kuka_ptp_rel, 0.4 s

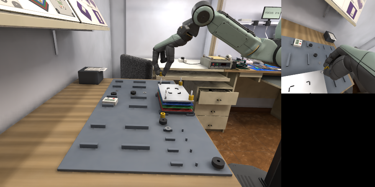R joints -10 4 114 -23 -86 35, 584 18 123, 4 -1 -100, 87 -50 4, 4, tips 20 44 148, 31 66 150, 8 68 150, -13 51 68. Torso joints 709. Base. Camera 569 716 281, 14 -92 -36, -99 -16 3

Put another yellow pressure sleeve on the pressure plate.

PTP_REL {A1 -0.04, A2 -0.30, A3 0.27, A4 -0.02, A5 0.04, A6 0.05}
GRIP(0.0)
